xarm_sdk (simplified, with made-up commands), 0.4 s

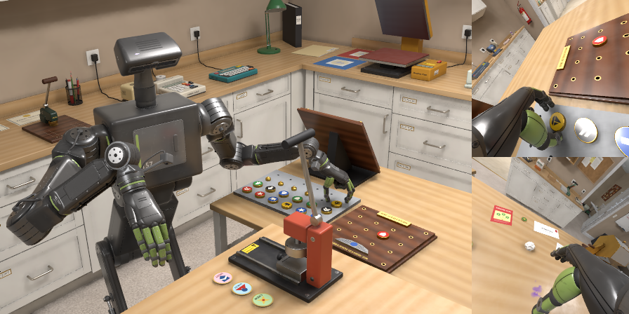R 504 -204 1114, 0 0 -100, 100 0 0, 96, tips 15 -12 123, 21 106 124, 4 106 125, -13 107 122, -28 104 102. L 181 634 841, 2 0 -100, -58 -81 -1, 51, tips 15 -14 125, 24 -80 126, 6 -79 125, -10 -40 66, -21 -40 59. Base. Camera 1567 -608 1822, -79 47 -40, 52 85 -4
right.set_servo_cartesian([504.4, -204.0, 1114.4, -179.9, 0.0, 90.0])
right.set_gripper_position(850)
right.move_thumb(14.9, -12.1, 123.1)
right.move_index(21.1, 105.6, 124.2)
right.move_middle(3.9, 106.3, 125.3)
right.move_ring(-12.5, 106.7, 121.6)
right.move_little(-28.2, 104.4, 102.2)
left.set_servo_cartesian([181.5, 634.4, 840.6, -179.5, -0.7, -35.8])
left.set_gripper_position(450)
left.move_thumb(14.8, -13.6, 124.6)
left.move_index(23.9, -79.5, 125.6)
left.move_middle(6.0, -79.4, 125.1)
left.move_ring(-9.8, -39.9, 65.9)
left.move_little(-21.1, -39.6, 59.2)
base.move(0.0, 0.0, 0.0)

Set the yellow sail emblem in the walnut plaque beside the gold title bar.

right.set_servo_cartesian([504.4, -203.9, 1114.4, -179.8, 0.1, 90.0])
right.move_thumb(14.9, -12.0, 123.1)
left.set_servo_cartesian([181.8, 634.3, 827.1, -179.5, -0.8, -35.8])
left.set_gripper_position(449)
left.move_index(24.0, -79.3, 125.6)
left.move_middle(6.4, -79.7, 125.5)
left.move_ring(-9.9, -39.8, 65.8)
left.move_little(-21.5, -39.5, 58.8)
base.move(0.2, 0.0, 0.0)
